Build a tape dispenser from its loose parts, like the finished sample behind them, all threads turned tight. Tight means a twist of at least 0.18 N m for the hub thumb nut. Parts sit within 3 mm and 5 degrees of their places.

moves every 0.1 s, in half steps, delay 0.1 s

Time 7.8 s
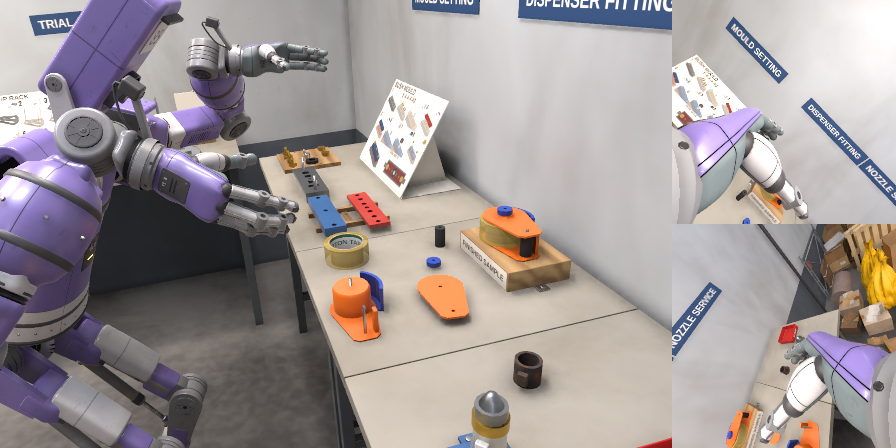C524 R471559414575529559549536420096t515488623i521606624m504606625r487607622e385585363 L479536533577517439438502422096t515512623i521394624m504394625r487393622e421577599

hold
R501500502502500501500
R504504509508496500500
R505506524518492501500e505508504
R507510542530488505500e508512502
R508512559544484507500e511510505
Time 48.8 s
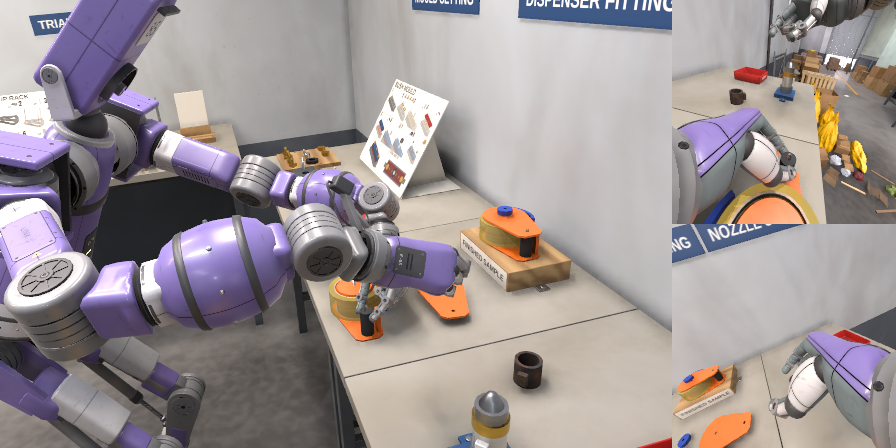C524 R526595412529564571593500463027t515517624i516576626m506543574r490540566e416576375 L502635448450575456435500576009t515471624i516438626m506455562r490457556e447596523

Lt500494498i500506498
Lt501500500i500501500
Lt500501500i500499500
Lt500501500i500498500
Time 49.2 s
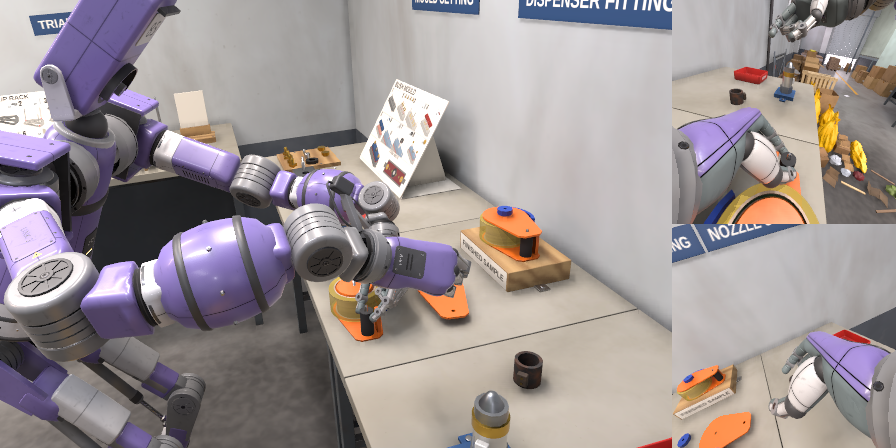C524 R526595412529564571593500463027t515517624i516576626m506543574r490540566e416576375 L502635448450575456435500576011t516472625i516438626m506455562r490457556e447596523

Lt500502500i500498500
Lt500503500i500497500
hold
Lt499500500i500497500m500501505r500502504
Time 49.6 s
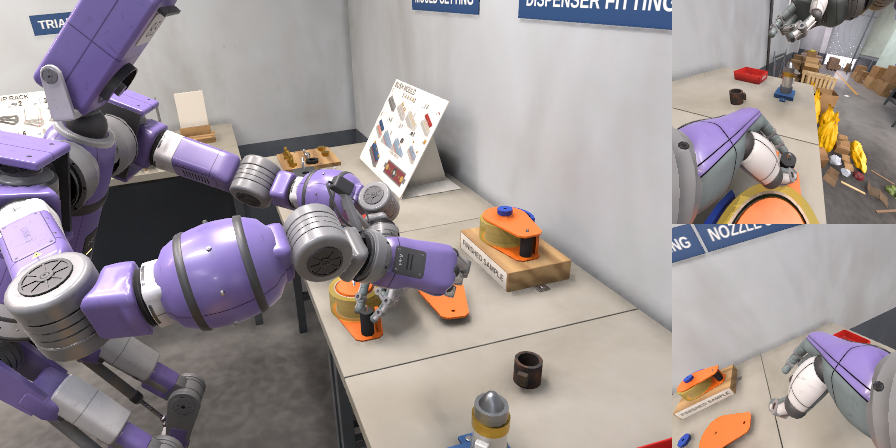C524 R526595412529564571593500463027t515517624i516576626m506543574r490540566e416576375 L502635448450575456435500576015t516474625i516435626m506455562r490457556e447596523

Lt500499500r500502505
Lm500501505
L503484505
L507454510500498500500e511486526
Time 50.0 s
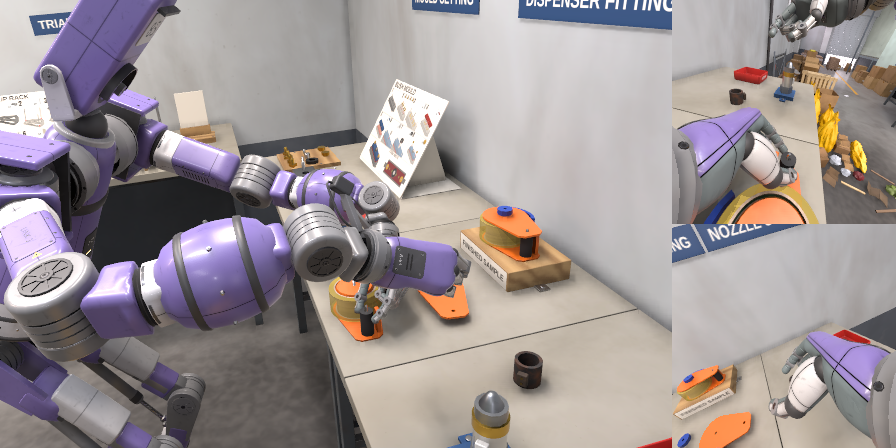C524 R526595412529564571593500463027t515517624i516576626m506543574r490540566e416576375 L502635448450575457435500576015t515474625i516432626m506456568r490459560e447596523

L511436526498488499500m500500502r500500502e510496559
L508440550496476501500m500501503r500501504
L506452566493466502500m500500505r500501504
L501464569493464502500m500501503r500500503
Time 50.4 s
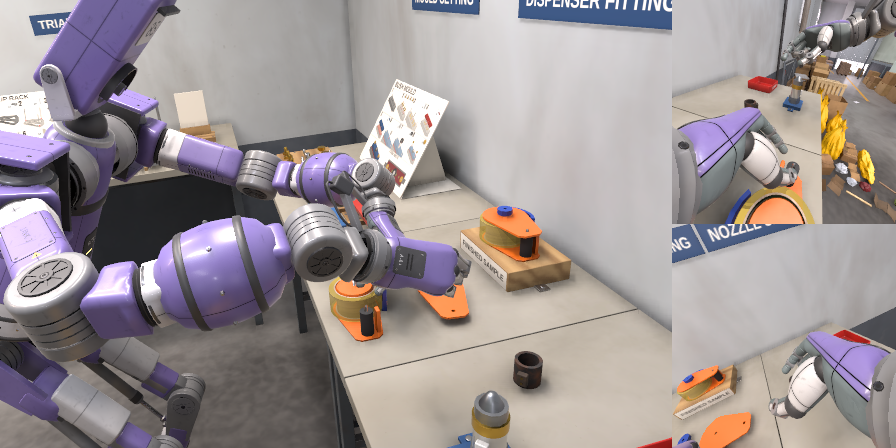C524 R526595411529564571593500463027t515517624i516576626m506543574r490540566e416576375 L504623455455574450426501568014t516474625i516432626m506457570r490460563e448597534

L499470566491462502500m500500502r500500502e469538591
L500474565491462502500m500500502e466534580
R503506511496498501500 L500476565493464502500
R508516529485492502500 L499476566493464502500
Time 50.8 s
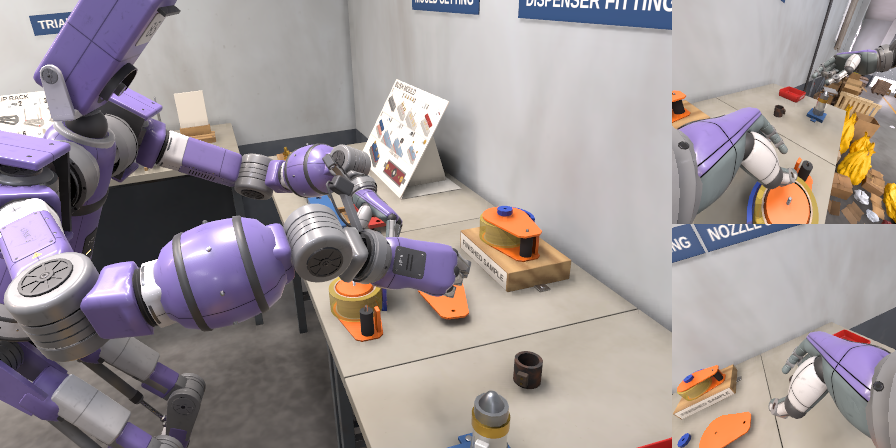C524 R526595412529564571593500463027t515517624i516576626m506543574r490540566e416576375 L505617469471571436411504545014t516474625i516432626m507457573r490460566e442604553

R512526551476488503500 L499478566493464502500
R514534565470484504500e540490528 L500480565493462502500
R518538574467482505500 L502478565494462500500
R517538572467484505500 L500478563494464500500
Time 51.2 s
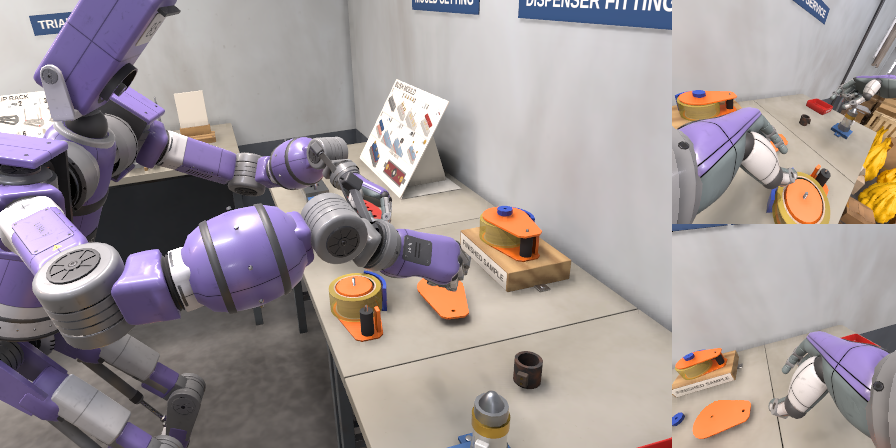C524 R528601422521576561596496472027t515517624i516576626m506543574r490540566e422575379 L505612482489567427402505519014t516474625i516432626m507457574r490460566e434607567

R517540576465484504500 L500478565493462502500
R518538574465484504500 L498478562493462502500
R518538574465482504500 L500478563493464502500
R516540573465482506500 L500478563493464502500
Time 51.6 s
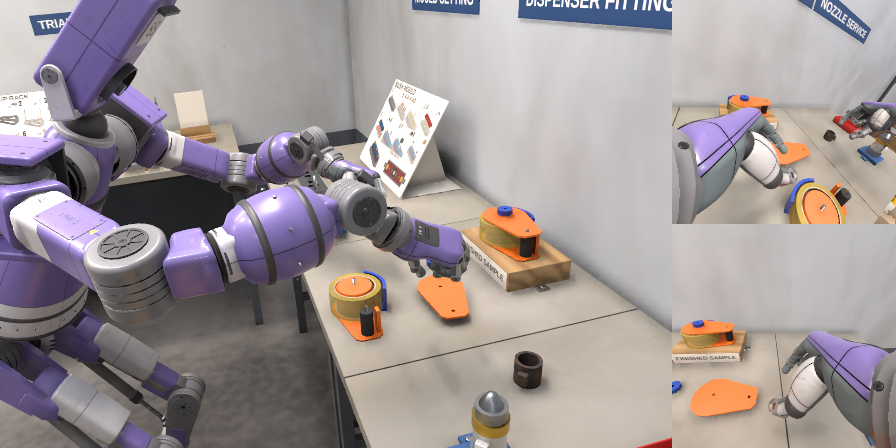C524 R532610437512589543599494485027t515517624i516576626m506543574r490540566e431574388 L506607495509564424400504492014t516474625i516432626m507457574r490460566e427609576

R515540575465482506500e547490568 L500478563493462502500
R515540575467484505500e547492574 L500478563494462500500
R515542577465482504500e543494581 L500478563494462500500
R516540573467482505500e541496589 L501478561494464500500
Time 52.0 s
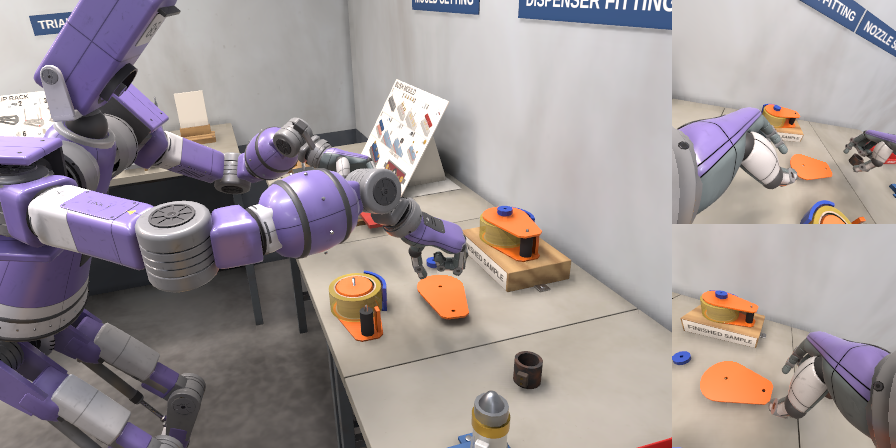C524 R534619451504598521600496499027t515517624i516576626m506543574r490540566e441573403 L507602508529560426406503466014t516474625i516432626m507457574r490460566e422610581

R514536567470484504500 L499482552493468502500
R512528551477490501500 L501486540496474501500
R507516533485494502500 L501492525498484501500
R502508513 L499496510498492499500
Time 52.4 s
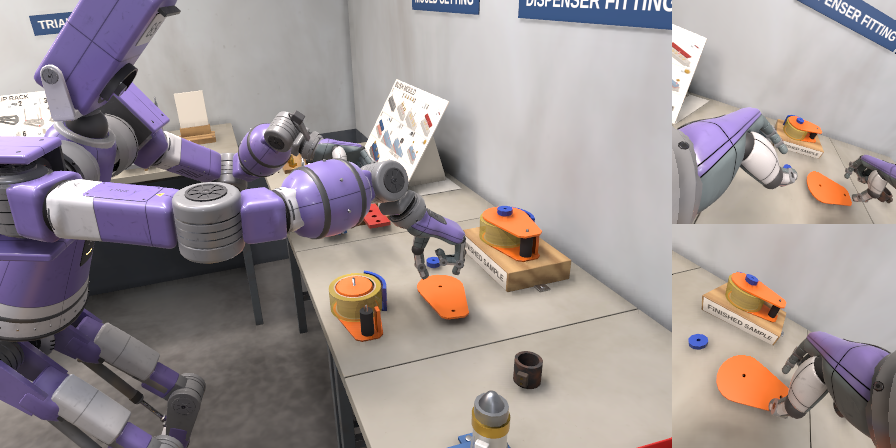C524 R537625463500600502600499509027t515517624i516576626m506543574r490540566e448573419 L507599518544558431415500447014t516474625i516432626m507457574r490460566e418611583

L499498502500498500500
hold
hold
Rt500499500i500501500
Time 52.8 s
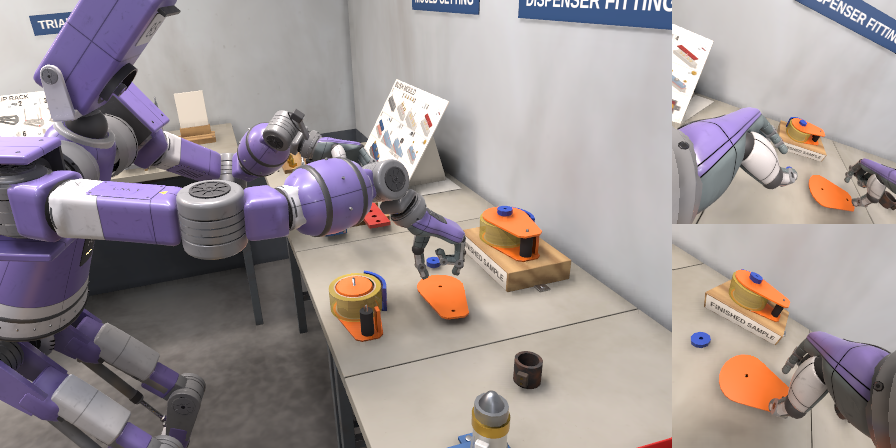C524 R537626464500600501600500510027t515517624i516576626m506543574r490540566e448573422 L507598519545558431416500446014t516474625i516432626m507457574r490460566e418611584

Rt500493501i500509501m499501511r500499505
Rt500483501i503519501m498512532r499501524
Rt500477500i505522500m498540547r498527550
Rt500478498i503517498m499559538r498554550
Rt500485497i503512497m500544519r498564529
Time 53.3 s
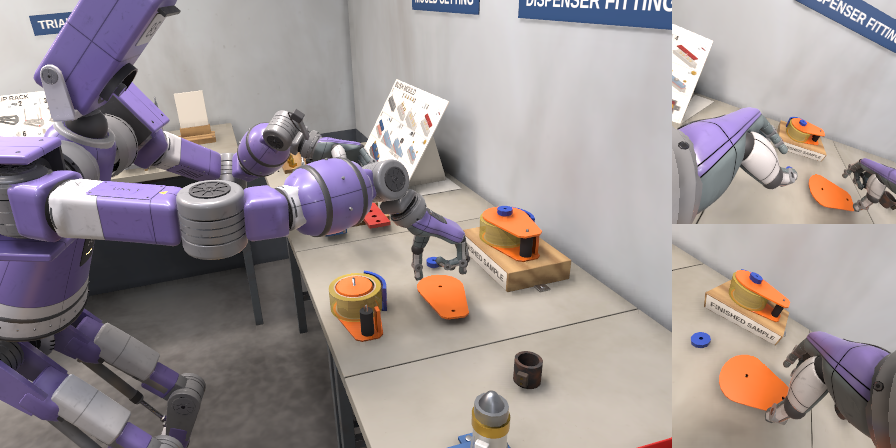C524 R537626464500600501600500510057t515502625i518594627m504554607r489542593e448573422 L507598519545558431416500446014t516474625i516432626m507457574r490460566e418611583

Rt500493498m500525502r500537507
Rm500511499r500517498
Rr500507499
hold
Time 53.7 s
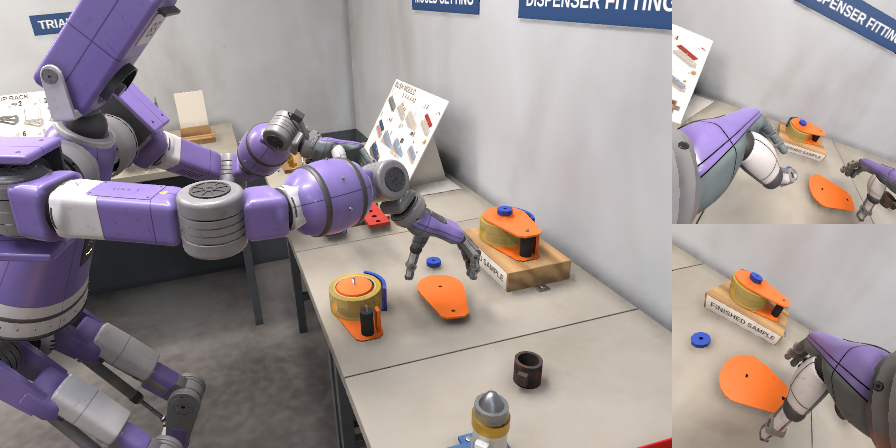C524 R537626464500600501600500510096t515488623i521606624m504602625r488601623e448573422 L507598519545558431416500446014t516474625i516432626m507457574r490460566e418611583

hold
hold
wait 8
R506522502t500503501i500497501m500497500r500497500
R510546501
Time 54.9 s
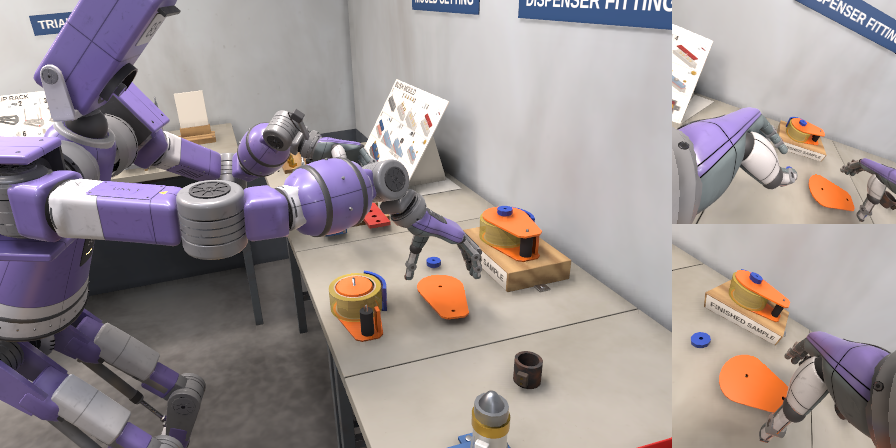C524 R537626464500600501600500510096t515488623i521606624m504606625r488606622e448573422 L507598519545558431416500446014t516474625i516432626m507457574r490460566e418611583

R512562501
R514560502i500499501
R512550501 L500500500
R508534500
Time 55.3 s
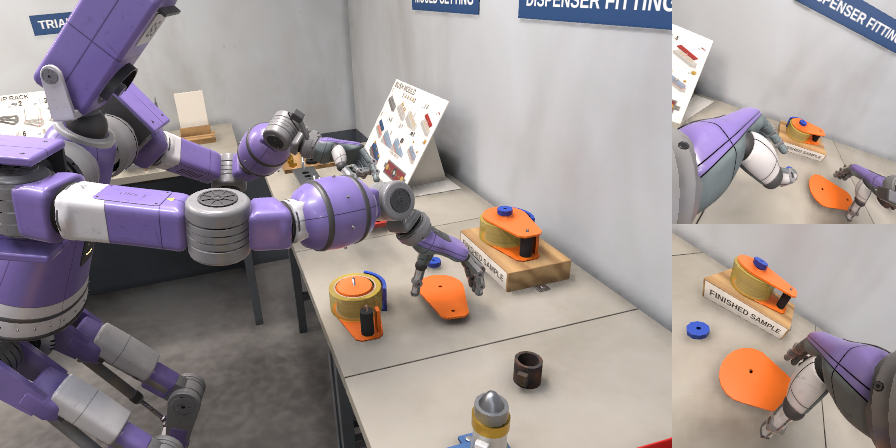C524 R539637464499600501600501510096t515491624i521603625m504603625r488603622e449579428 L507598519545558431416500446014t516474625i516432626m507457574r490460566e418611583

R504518501
R502508501
hold
hold
